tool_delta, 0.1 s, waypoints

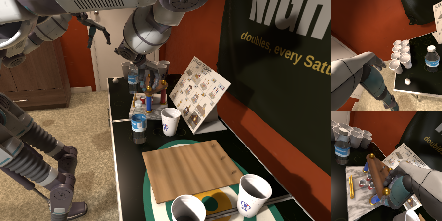R -68 444 962, 2 100 0, 69 -1 72, 34, tips 21 31 153, 34 85 154, 9 85 155. L -417 340 1364, 1 100 2, -69 3 -72, 119, tips 21 14 152, 30 -130 154, 6 -130 154. Base. Camera 624, 2 52 86, 100 -5 0

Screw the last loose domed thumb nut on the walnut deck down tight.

R499500499500503430501t499499500i499500500m500500500 L500500499500500501500 B500500500
